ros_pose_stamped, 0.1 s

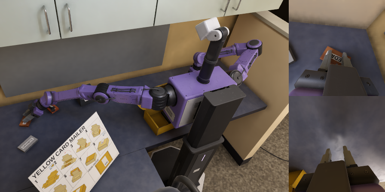R 359 -240 71, 0 0 -100, 1 -100 0, 40. L 434 897 32, 11 76 -64, 99 -14 0, 34. Base. Camera -628 744 1188, 61 -36 -71, -42 -90 11
right_pose: {position: {x: 0.3589, y: -0.2398, z: 0.0711}, orientation: {x: 1.000, y: 0.003, z: 0.000, w: 0.001}}
right_gripper: {position: 0.0402}
left_pose: {position: {x: 0.4338, y: 0.8969, z: 0.0323}, orientation: {x: -0.683, y: -0.595, z: -0.320, w: 0.278}}
left_gripper: {position: 0.0345}
base: {forward: 0.0000, left: 0.0000, turn_left: 0.000}

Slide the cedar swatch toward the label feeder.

right_pose: {position: {x: 0.3592, y: -0.2393, z: 0.0711}, orientation: {x: 1.000, y: 0.003, z: -0.001, w: 0.002}}
left_pose: {position: {x: 0.4270, y: 0.8860, z: 0.0293}, orientation: {x: -0.685, y: -0.600, z: -0.312, w: 0.271}}
